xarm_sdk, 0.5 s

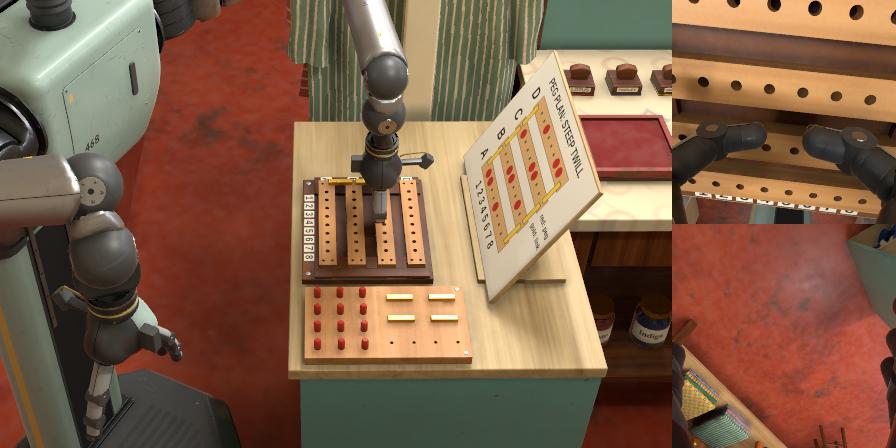R 422 -382 281, -1 0 -100, 0 100 0, 126, tips 0 -75 145, 23 74 147, 0 74 147, -23 74 147. L 461 322 43, -4 6 -100, 46 -88 -7, 20, tips 0 20 129, 23 -102 130, 0 -18 131, -23 -102 130. Base. Camera 1007 -999 1300, -32 67 -67, 90 44 1
right.set_servo_cartesian([422.3, -382.4, 281.0, 179.9, -0.3, -180.0])
right.set_gripper_position(850)
right.move_thumb(0.0, -75.4, 145.1)
right.move_index(23.0, 73.7, 146.7)
right.move_middle(0.0, 73.7, 146.7)
right.move_ring(-23.0, 73.7, 146.7)
left.set_servo_cartesian([461.4, 321.5, 43.3, -175.8, 0.1, 27.7])
left.set_gripper_position(137)
left.move_thumb(0.0, 20.2, 129.1)
left.move_index(23.0, -102.2, 129.6)
left.move_middle(0.0, -17.8, 131.1)
left.move_ring(-23.0, -101.5, 130.2)
base.move(0.0, 0.0, 0.0)

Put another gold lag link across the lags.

right.set_servo_cartesian([421.0, -382.1, 281.8, 179.9, -0.2, -179.9])
right.move_thumb(0.0, -75.3, 145.1)
right.move_index(23.0, 73.6, 146.8)
right.move_middle(0.0, 73.6, 146.8)
right.move_ring(-23.0, 73.6, 146.8)
left.set_servo_cartesian([536.7, 208.5, 43.7, -175.9, 0.1, 27.6])
left.set_gripper_position(140)
left.move_thumb(0.0, 20.0, 129.1)
left.move_index(23.0, -102.9, 128.9)
left.move_middle(0.0, -17.9, 131.0)
left.move_ring(-23.0, -103.0, 128.7)
base.move(-0.1, 0.0, 0.0)
